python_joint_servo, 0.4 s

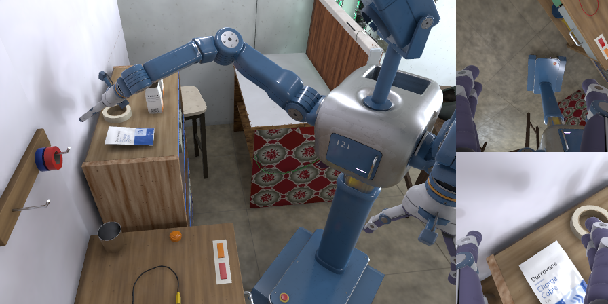R joints 162 56 72 77 60 -11, 532 -773 1263, 22 -75 -62, -97 -25 -4, 126, tips 0 -75 146, 12 74 146, -12 73 146. L joints 161 0 68 0 -93 90, 547 225 1380, 0 0 -100, 0 -100 0, 126, tips 0 75 145, 12 -74 147, -12 -74 147. Torso joints 817. Camera 1018 183 1901, -59 -47 -65, -62 78 0
right.servo_j([2.833, 0.982, 1.262, 1.346, 1.056, -0.190])
right.gripper.move(0.126)
right.move_thumb(0.000, -0.075, 0.146)
right.move_index(0.012, 0.074, 0.146)
right.move_middle(-0.012, 0.073, 0.146)
left.servo_j([2.813, 0.001, 1.179, 0.000, -1.619, 1.570])
left.gripper.move(0.126)
left.move_thumb(0.000, 0.075, 0.145)
left.move_index(0.012, -0.074, 0.147)
left.move_middle(-0.012, -0.074, 0.147)
torso.move(0.817)

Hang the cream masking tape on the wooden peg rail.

right.servo_j([2.824, 1.085, 0.960, 1.577, 1.135, -0.543])
right.move_middle(-0.012, 0.074, 0.146)
